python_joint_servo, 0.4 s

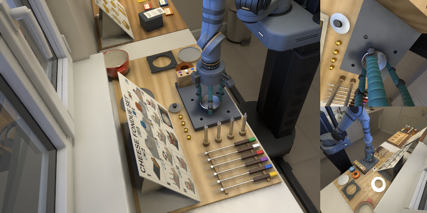R joints -30 -5 38 135 -4 8 55, 418 229 854, 0 0 -100, -34 -94 0, 78. Torso joints 796. Base. Camera 694 929 1662, -7 -68 -73, -96 24 -13
arm.servo_j([-0.515, -0.091, 0.667, 2.357, -0.074, 0.135, 0.965])
arm.gripper.move(0.078)
torso.move(0.796)
base.move(0.000, 0.000, 0.000)

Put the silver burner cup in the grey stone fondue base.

arm.servo_j([-0.517, -0.088, 0.686, 2.355, -0.075, 0.114, 0.975])
arm.gripper.move(0.068)
